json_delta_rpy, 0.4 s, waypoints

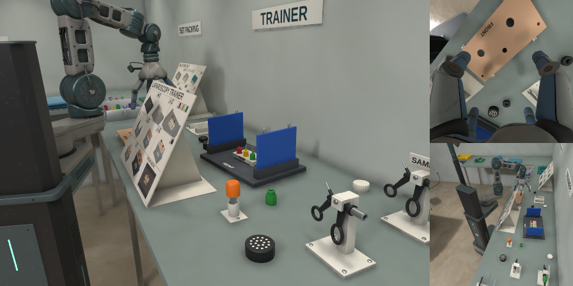R 393 -299 163, 0 0 -100, 36 -93 0, 160, tips 0 -91 157, 91 0 157, 0 91 158, -91 0 157. Base. Camera -896 -432 390, 95 -7 -30, -9 -100 -5

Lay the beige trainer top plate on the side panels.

{"arm": {"position": {"x": 23.7, "y": 89.3, "z": -26.5}, "rotation": {"roll": 0.2, "pitch": -0.2, "yaw": -2.0}, "thumb": {"thumb_x": 0.0, "thumb_y": -0.3, "thumb_z": 0.0}, "index": {"index_x": -0.1, "index_y": 0.0, "index_z": 0.1}, "middle": {"middle_x": 0.0, "middle_y": -0.1, "middle_z": 0.1}, "ring": {"ring_x": -0.4, "ring_y": 0.0, "ring_z": -0.1}}, "base": {"forward": 0.1, "left": 0.0, "turn_left": 0.0}}
